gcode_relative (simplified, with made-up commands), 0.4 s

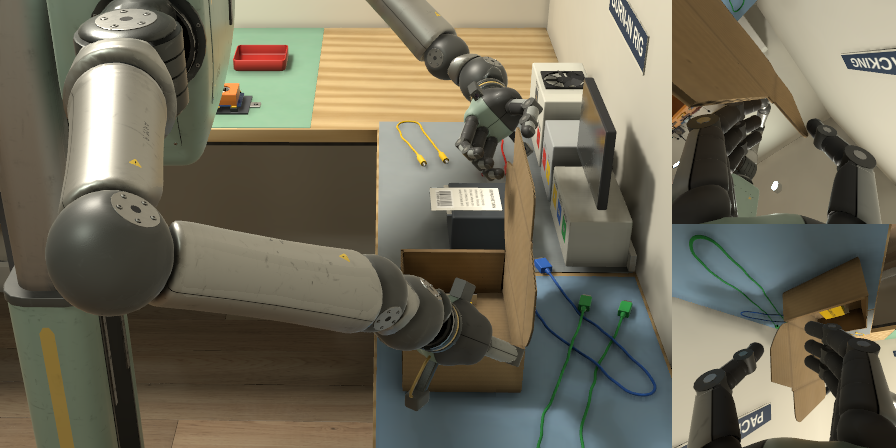R 462 -244 157, 42 64 -64, -84 55 0, 47, tips 0 -33 145, 23 32 146, 0 32 146, -23 32 146. L 516 82 263, 6 -100 0, 74 4 67, 53, tips 0 36 145, 23 -34 147, 0 -34 147, -23 -34 147. Base. Camera 336 -1308 943, -4 86 -50, 100 4 -2

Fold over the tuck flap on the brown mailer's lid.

T1 G91 G1 X0.0 Y0.0 Z0.0 A0.0 B0.0 C0.0 S47.9
T2 G91 G1 X-10.2 Y0.3 Z-6.9 A1.2 B-17.4 C-0.2 S46.3
T2 M100 (thumb) 0.0 -4.7 -1.1
T2 M100 (index) 0.0 2.5 -1.0
T2 M100 (middle) 0.0 3.5 -0.9
T2 M100 (ring) 0.0 3.5 -0.9
